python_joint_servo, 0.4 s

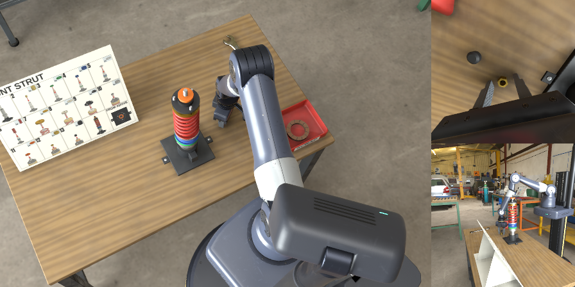R joints 25 77 75 0 28 -52, 496 -199 14, 0 0 -100, -46 89 0, 45. Torso joints 541. Base. Camera -39 360 1584, 28 -28 -92, -64 -77 4
arm.servo_j([0.430, 1.339, 1.317, 0.003, 0.482, -0.912])
arm.gripper.move(0.045)
torso.move(0.541)
base.move(0.000, 0.000, 0.000)

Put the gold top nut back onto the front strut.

arm.servo_j([0.431, 1.341, 1.314, 0.003, 0.483, -0.903])
arm.gripper.move(0.014)
